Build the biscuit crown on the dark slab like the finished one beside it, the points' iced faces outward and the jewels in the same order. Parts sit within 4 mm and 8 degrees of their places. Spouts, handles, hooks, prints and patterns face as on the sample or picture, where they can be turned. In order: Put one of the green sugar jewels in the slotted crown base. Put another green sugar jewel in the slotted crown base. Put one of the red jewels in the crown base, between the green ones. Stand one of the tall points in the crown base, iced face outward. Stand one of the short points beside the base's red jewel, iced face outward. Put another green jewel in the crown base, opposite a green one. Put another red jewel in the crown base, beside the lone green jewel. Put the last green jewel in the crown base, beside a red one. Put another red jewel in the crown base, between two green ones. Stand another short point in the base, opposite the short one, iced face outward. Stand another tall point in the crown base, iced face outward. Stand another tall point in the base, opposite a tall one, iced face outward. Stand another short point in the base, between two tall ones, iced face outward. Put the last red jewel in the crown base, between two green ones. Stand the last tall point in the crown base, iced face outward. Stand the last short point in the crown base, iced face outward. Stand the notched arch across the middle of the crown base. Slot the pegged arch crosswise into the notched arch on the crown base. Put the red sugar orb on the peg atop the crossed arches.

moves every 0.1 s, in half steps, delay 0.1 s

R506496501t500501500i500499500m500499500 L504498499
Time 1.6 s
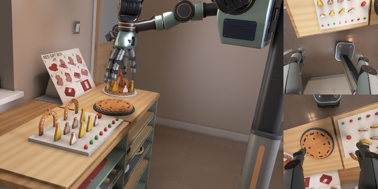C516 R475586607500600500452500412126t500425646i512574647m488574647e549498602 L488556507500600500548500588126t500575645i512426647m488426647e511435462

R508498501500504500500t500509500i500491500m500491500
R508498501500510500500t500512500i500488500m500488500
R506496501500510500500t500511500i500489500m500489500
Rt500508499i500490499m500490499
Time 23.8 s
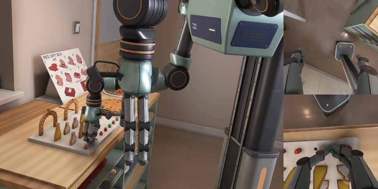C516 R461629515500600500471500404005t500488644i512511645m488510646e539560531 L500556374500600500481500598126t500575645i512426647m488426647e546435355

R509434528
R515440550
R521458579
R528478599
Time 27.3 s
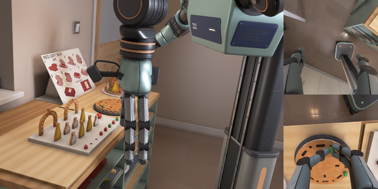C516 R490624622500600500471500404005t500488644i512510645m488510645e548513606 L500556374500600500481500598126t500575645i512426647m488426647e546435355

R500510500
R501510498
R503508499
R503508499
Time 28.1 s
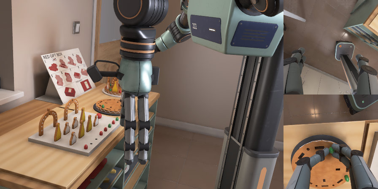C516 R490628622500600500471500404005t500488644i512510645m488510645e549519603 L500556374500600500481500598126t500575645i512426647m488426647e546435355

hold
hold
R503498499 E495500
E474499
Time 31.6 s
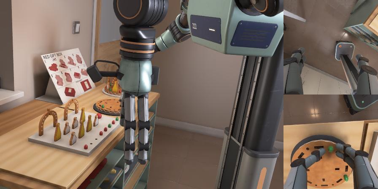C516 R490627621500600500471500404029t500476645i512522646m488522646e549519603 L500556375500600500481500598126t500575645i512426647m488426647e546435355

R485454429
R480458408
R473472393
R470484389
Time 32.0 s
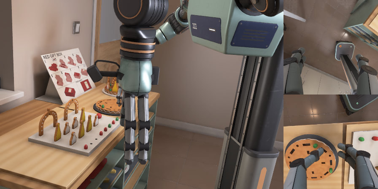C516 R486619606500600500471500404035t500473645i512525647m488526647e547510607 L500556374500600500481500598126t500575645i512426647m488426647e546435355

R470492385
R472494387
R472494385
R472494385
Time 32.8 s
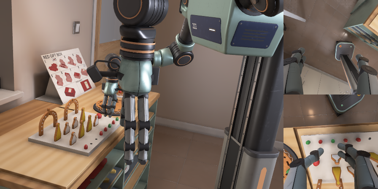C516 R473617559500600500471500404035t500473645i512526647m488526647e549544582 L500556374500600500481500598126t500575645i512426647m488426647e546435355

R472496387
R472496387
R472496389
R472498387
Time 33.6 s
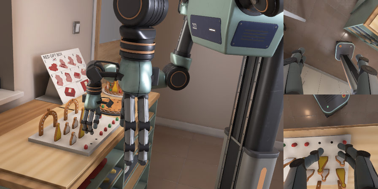C516 R460618513500600500471500404035t500473645i512526647m488526647e539560531 L500556374500600500481500598126t500575645i512426647m488426647e546435355

R489530455
R494522477
R499512494
hold
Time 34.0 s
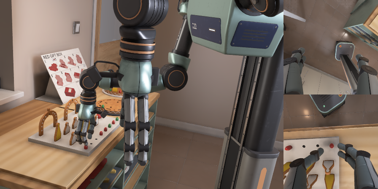C516 R458624504500600500471500404036t500473645i512526647m488526647e536559521 L500556374500600500481500598126t500575645i512426647m488426647e546435355

R503500504
hold
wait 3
R501500504
hold
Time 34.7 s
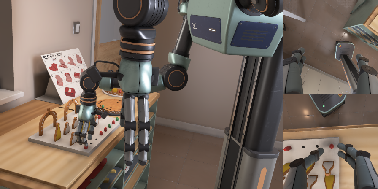C516 R458625504500600500471500404036t500473645i512526647m488526647e536559521 L500556374500600500481500598126t500575645i512426647m488426647e546435355

hold
R502498502 L502498502
hold
Rt500502500i500497500m500497500
R502506502t500510500i500489500m500489500
R502516502t500512500i500488500m500488500
R502524502t500512500i500488500m500488500
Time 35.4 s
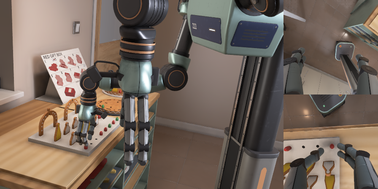C516 R458625504500600500471500404030t500475645i512523647m488523647e536559521 L500556374500600500481500598126t500575645i512426647m488426647e546435355

R502526500t500502499i500497499m500498499
R500520500t500505498i500495498m500495498
R500510502t500501500i500499500m500499500
Rt500503500i500497500m500497500
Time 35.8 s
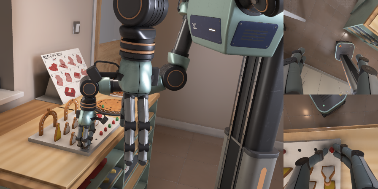C516 R458630504500600500471500404012t500485645i512513646m488514646e535559521 L500556374500600500481500598126t500575645i512426647m488426647e546435355

Rt500505499i500495499m500496499
Rt500507497i500494498m500494498
hold
Rt500506498i500494498
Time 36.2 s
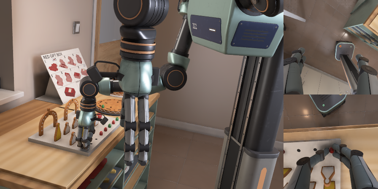C516 R458631504500600500471500404006t500488644i512511646m488511646e535559522 L500556374500600500481500598126t500575645i512426647m488426647e546435355

Rm500495498
R502492502
R502482502
R503460504
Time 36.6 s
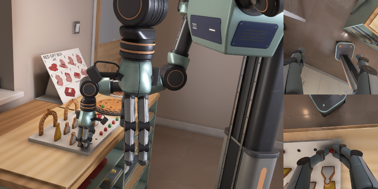C516 R458630504500600500471500404005t500488644i512510646m488511646e535559522 L500556374500600500481500598126t500575645i512426647m488426647e546435355

R503442508
R504434524500496500500
R507436545500492500500
R512456575500486500500
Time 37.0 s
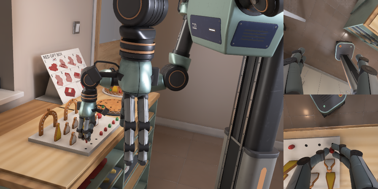C516 R458620506500600500472500404005t500488644i512510646m488511646e537559522 L500556374500600500481500598126t500575645i512426647m488426647e546435355

R515476599500482500500
R518492615500480500500
R519500621500478500500
R519504619500478500500
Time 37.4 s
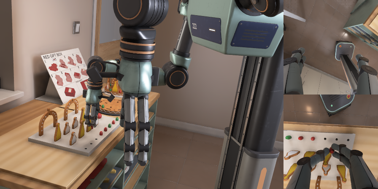C516 R461614524500600500483500401005t500488644i512510646m488511646e539560540 L500556374500600500481500598126t500575645i512426647m488426647e546435354

R521504618500480498500
R520504616500480498500
R519506619500478500500
R518506617500478500500
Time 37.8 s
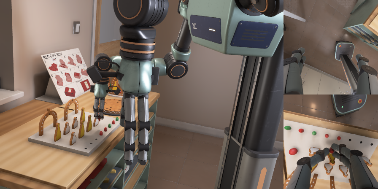C516 R465615548501600500498500400005t500488644i512510646m488511646e542553566 L500556374500600500481500598126t500575645i512426647m488426647e546435355

R520506616500480500500
R520504616500480500500
R520504614500480502500
R518504617500478502500
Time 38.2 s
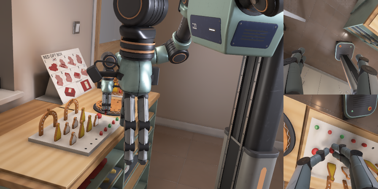C516 R469617572501600500513500401005t500488644i512510646m488511646e545540586 L500556374500600500481500598126t500575645i512426647m488426647e546435355

R521506618500478500500
R520510614500480500500
R520514612500480500500
R517518598500482500500
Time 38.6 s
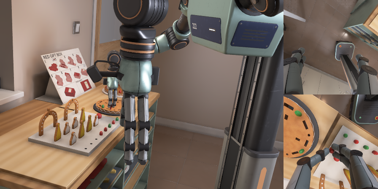C516 R472618596500600500528500404005t500488644i512510646m488511646e544526598 L500556374500600500481500598126t500575645i512426647m488426647e546435355

R514520579500484500500
R510518549
R506514525502494502500
R503508508
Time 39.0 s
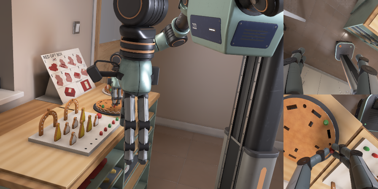C516 R475623613500600499538499408005t500488644i512510646m488511646e542525599 L500556374500600500481500598126t500575645i512426647m488426647e546435355

hold
hold
hold
hold
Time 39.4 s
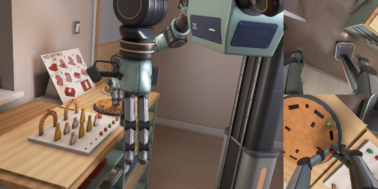C516 R475624614500600500539500408005t500488644i512510646m488511646e542526598 L500556374500600500481500598126t500575645i512426647m488426647e546435355

hold
hold
R504498497
hold
R502498498
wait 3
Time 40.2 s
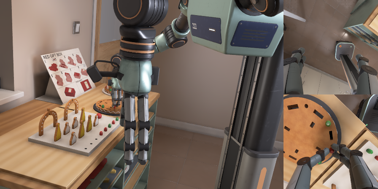C516 R475624614500600500539500408005t500488644i512510646m488511646e543526598 L500556374500600500481500598126t500575645i512426647m488426647e546435355

R502500500
R502506500
R502508500
R502510500
R502510500
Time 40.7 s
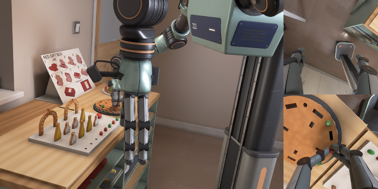C516 R475625614500600500539500408005t500488644i512510646m488511646e542527597 L500556374500600500481500598126t500575645i512426647m488426647e546435355

R502510498
R502508500
R502508500500500500500
R502506500t500504498i500498499m500497499
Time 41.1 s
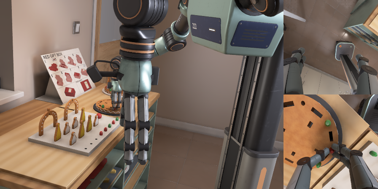C516 R475628614500600500539500408005t500488644i512510646m488511646e542529596 L500556374500600500481500598126t500575645i512426647m488426647e546435355

hold
hold
Rt500504499i500497499
Rt500503499m500497499
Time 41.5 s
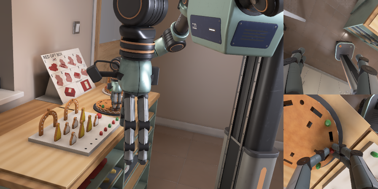C516 R475629614500600500539500408005t500488644i512510646m488511646e541530595 L500556374500600500481500598126t500575645i512426647m488426647e546435355

R502498500t500501500i500499500m500499500
R502500500t500499500i500501500m500501500
Rt500498500i500502500m500502500
Rt500497500i500503500m500503500
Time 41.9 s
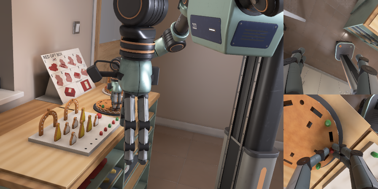C516 R475629614500600500539500408007t500487645i512511646m488512646e541530595 L500556374500600500481500598126t500575645i512426647m488426647e546435355

Rt500496500i500505500m500504500
Rt500489500i500513500m500512500
R502490498t500488501i500513501m500512501
R499480496
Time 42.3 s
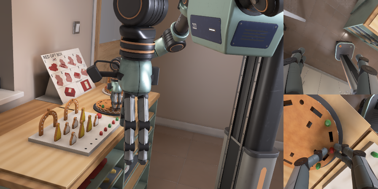C516 R475629614500600500539500408021t500481645i512518646m488519646e541530595 L500556374500600500481500598126t500575645i512426647m488426647e546435355

R494464485500496500500
R487450470500490500500i500502500m500502500
R475442445500484500500t500499500
R468444426500478500500
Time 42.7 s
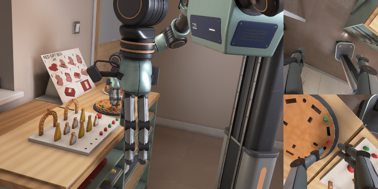C516 R472621610500600500544500410035t500474646i512526647m488526647e542526598 L500556374500600500481500598126t500575645i512426647m488426647e546435355

R457454409500476500500
R452466402500474500500
R449476395498474500500
R451480396498474500500
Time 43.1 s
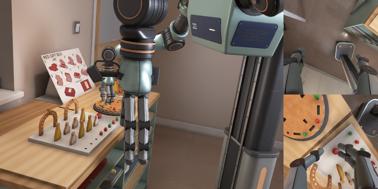C516 R463613591500600500559500419035t500473645i512526647m488526647e540529596 L500556374500600500481500598126t500575645i512426647m488426647e546435355

R451482394500474500500
R451482392500474500500
R451482394500474500500
R451482396500474500500
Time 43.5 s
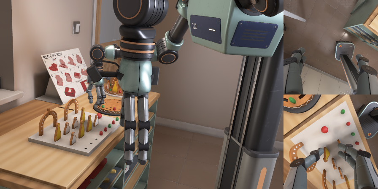C516 R453609569500600500573500431035t500473645i512526647m488526647e533542581 L500556374500600500481500598126t500575645i512426647m488426647e546435355

R451484396500474500500
R451484396500476500500
R449484395500474500500
R452484398500474500500
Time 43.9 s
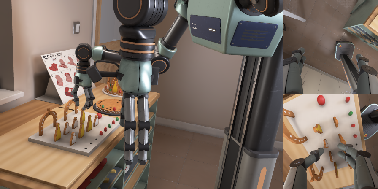C516 R442606547500600500584500446035t500473645i512526647m488526647e522551560 L500556374500600500481500598126t500575645i512426647m488426647e546435355

R452490398500474500500
R454500400500474502500
R457514408500476502500
R464524423500480500500
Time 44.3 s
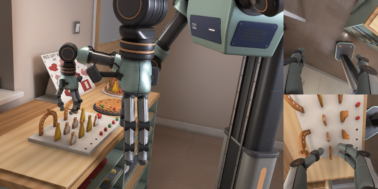C516 R432606526500600500593500463035t500473645i512526647m488526647e512551540 L500556374500600500481500598126t500575645i512426647m488426647e546435355

R476526449500486500500
R487522472
R496514490498496502500
hold
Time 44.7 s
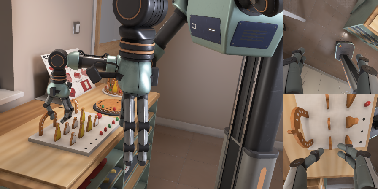C516 R427611516501600500596500471035t500473645i512526647m488526647e506548529 L500556374500600500481500598126t500575645i512426647m488426647e546435354

hold
hold
hold
hold
hold
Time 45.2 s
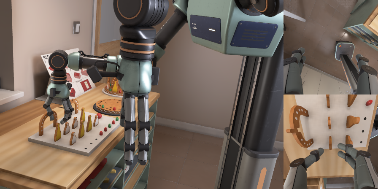C516 R427611516500600500596500471035t500473645i512526647m488526647e506548529 L500556374500600500481500598126t500575645i512426647m488426647e546435354

hold
R503500504
hold
R503498504
hold
